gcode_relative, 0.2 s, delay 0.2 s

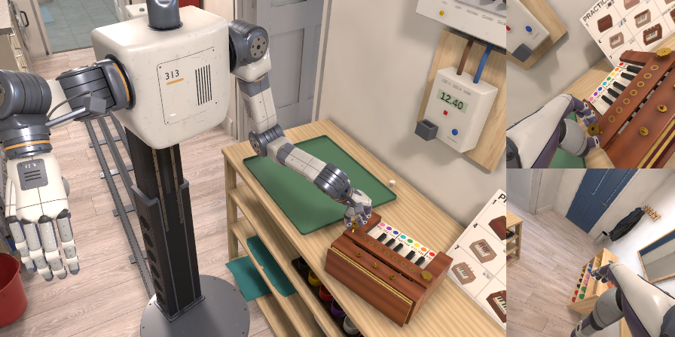R 391 -410 577, 0 0 -100, 94 -34 0, 96, tips 15 -12 123, 21 106 124, 4 106 125, -13 107 122, -28 104 102. L 443 330 157, 0 0 -100, -25 -97 0, 20, tips 15 -28 124, 24 -62 126, 7 -63 125, -10 -43 56, -22 -42 51. Base. Camera 905 -492 1056, -59 53 -61, 66 75 0

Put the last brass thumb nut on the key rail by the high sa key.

T2 G91 G1 X0.4 Y0.7 Z-5.1 A0.0 B0.0 C0.0 S5.2
